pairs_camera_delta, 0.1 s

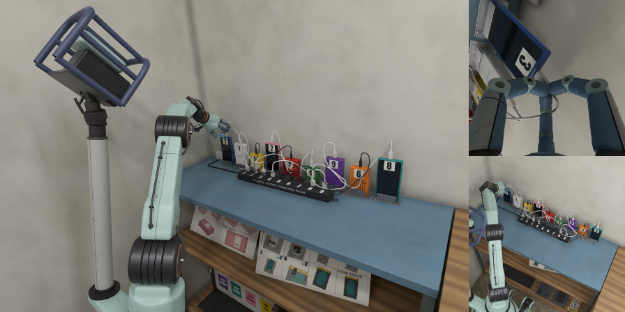R -44 -120 1354, 60 36 71, 30 -93 21, 1, tips 0 -5 130, 7 6 132, -10 4 133. Base. Camera 527, -11 -93 -34

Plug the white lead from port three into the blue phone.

position x=+0 y=-1 z=+1 rotation rx=-0.1 ry=+0.0 rz=+0.0 grip=-1 thumb thumb_x=+0 thumb_y=+5 thumb_z=-3 index index_x=-10 index_y=-8 index_z=-8 middle middle_x=+13 middle_y=-6 middle_z=-11
